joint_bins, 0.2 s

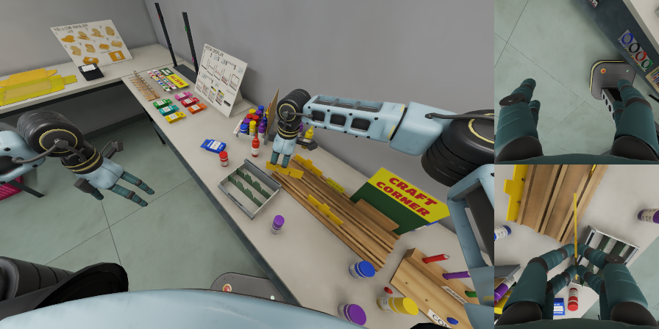R joints 98 18 -106 81 -80 78 74, 511 -48 144, 0 0 -100, -97 24 0, 0, tips 19 -8 131, 19 6 131, -19 5 130, -19 -5 130. L joints 87 107 -85 136 -88 91 -62, 299 389 181, 0 0 -100, 0 -100 0, 112, tips 19 66 131, 19 -66 131, -19 -66 131, -19 66 131. Torso joints 663. Base. Camera 128 13 596, 62 9 -78, 15 -99 0

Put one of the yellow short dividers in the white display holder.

127 117 131 123 128 131 105 0 128 128 128 128 128 128 128 128 128 128 128 128 128 128 128 128 128 128 128 255 128 128 128 128 128 128 128 128 128 128 128 128 128 128 128 128
